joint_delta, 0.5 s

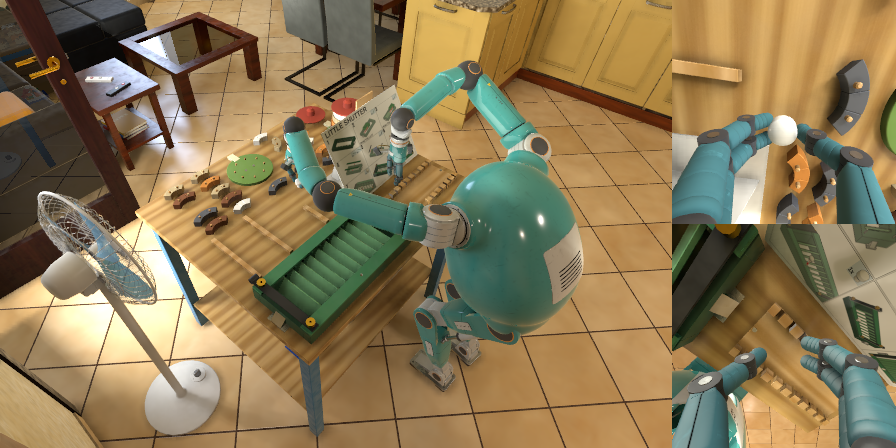R joints 149 36 -91 101 119 -78 126, 395 68 125, 0 0 -100, 82 -57 0, 37, tips 0 -28 146, 12 26 147, -12 26 147. L joints 110 58 -59 58 -96 101 37, 660 292 62, -1 0 -100, 98 22 -1, 23, tips 0 20 145, 12 -20 146, -12 -19 146. Torso joints 337. Base. Camera -309 974 1122, 50 -45 -74, -67 -74 0

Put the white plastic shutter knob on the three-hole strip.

R501500501500501499500501t500500500i500500500m500500499 L519610496653572537782485t500491497i500507498m500507498 B500500500
